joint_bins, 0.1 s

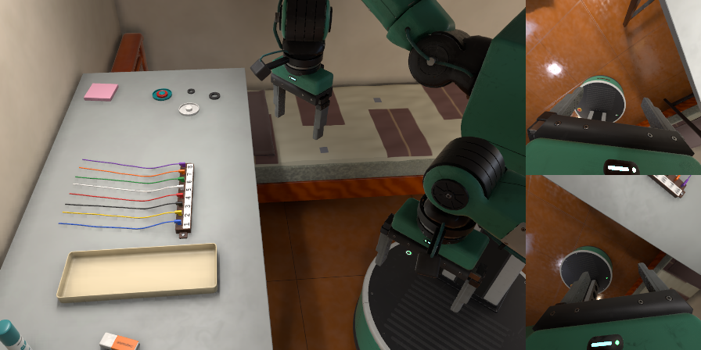R joints 16 120 -7 134 119 -78 40, 344 -406 187, -1 0 -100, -9 -100 0, 91. L joints 90 9 -77 98 -88 103 -91, 497 -67 150, 0 0 -100, 0 -100 0, 110. Torso joints 489. Camera 926 -7 702, -56 -47 -69, -65 76 1

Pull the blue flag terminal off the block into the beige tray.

111 129 136 117 125 132 135 118 128 128 128 128 128 128 128 255 128
